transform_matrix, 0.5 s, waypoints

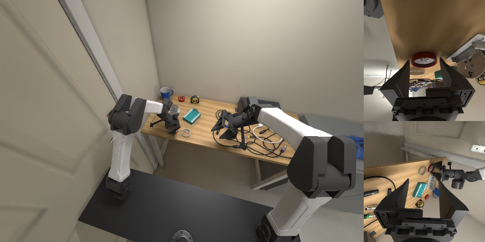R 409 -76 967, 5 72 -70, -3 70 72, 75. L 495 200 796, 19 -50 -85, 94 35 0, 75. Camera 28 19 1501, 61 15 -78, 24 -97 0
right matrix: -0.998 -0.034 0.052 0.409 0.014 0.698 0.716 -0.076 -0.060 0.715 -0.696 0.967; gripper: 0.075
left matrix: -0.292 0.938 0.187 0.495 0.795 0.347 -0.497 0.200 -0.531 0.003 -0.847 0.796; gripper: 0.075

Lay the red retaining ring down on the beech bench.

right matrix: -0.998 -0.033 0.051 0.409 0.013 0.698 0.716 -0.076 -0.059 0.715 -0.696 0.967
left matrix: -0.306 0.936 0.176 0.488 0.793 0.353 -0.496 0.200 -0.526 -0.013 -0.850 0.850
